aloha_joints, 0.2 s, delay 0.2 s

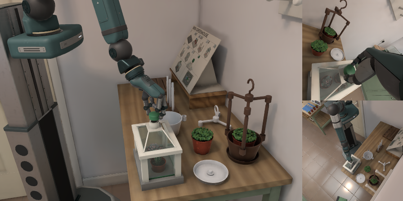R joints 27 47 117 -21 0, 533 -219 223, 0 0 -100, 89 -45 0, 21, tips 16 22 124, 15 71 125, 7 45 63. Torso joints 916. Base. Camera 679 -990 652, -18 88 -43, 98 17 -5
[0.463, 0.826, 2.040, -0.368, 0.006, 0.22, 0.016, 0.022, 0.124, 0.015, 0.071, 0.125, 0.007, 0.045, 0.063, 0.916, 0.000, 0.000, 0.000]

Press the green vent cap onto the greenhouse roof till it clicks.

[0.478, 0.834, 2.029, -0.371, -0.002, 0.06, 0.016, 0.031, 0.123, 0.016, 0.061, 0.123, 0.007, 0.045, 0.063, 0.916, 0.000, 0.000, 0.000]
